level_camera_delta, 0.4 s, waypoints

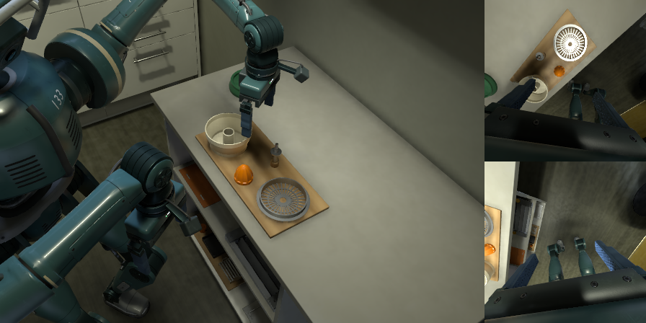R -130 690 424, 0 100 0, -45 0 -89, 110. L 52 656 739, 0 100 0, -45 0 -89, 110. Base. Camera 933, 2 74 67, 100 -2 0

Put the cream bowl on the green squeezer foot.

R499500501500500500500 L499500501500500500500
